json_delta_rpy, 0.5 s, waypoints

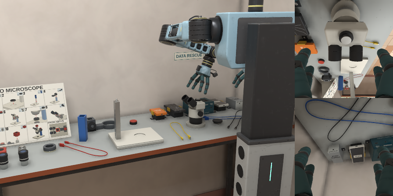R 472 -201 217, 42 0 -91, 0 100 0, 112, tips 19 -66 131, 19 66 131, -19 66 131, -19 -66 131. L 414 123 216, -9 42 -91, -98 -20 0, 112, tips 19 66 131, 19 -66 131, -19 -66 131, -19 66 131. Base. Camera -1212 694 607, 95 -17 -25, -18 -98 -1

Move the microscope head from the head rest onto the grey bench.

{"right": {"position": {"x": 0.0, "y": -0.2, "z": 0.0}, "thumb": {"thumb_x": 0.0, "thumb_y": 0.1, "thumb_z": 0.0}, "index": {"index_x": 0.0, "index_y": -0.2, "index_z": 0.1}, "middle": {"middle_x": 0.0, "middle_y": -0.1, "middle_z": 0.1}, "ring": {"ring_x": 0.0, "ring_y": 0.1, "ring_z": 0.0}}, "left": {"position": {"x": -3.5, "y": -4.8, "z": -86.7}, "rotation": {"roll": -0.3, "pitch": -0.3, "yaw": -8.6}, "index": {"index_x": 0.0, "index_y": -0.1, "index_z": -0.1}, "middle": {"middle_x": 0.0, "middle_y": -0.1, "middle_z": -0.1}}}
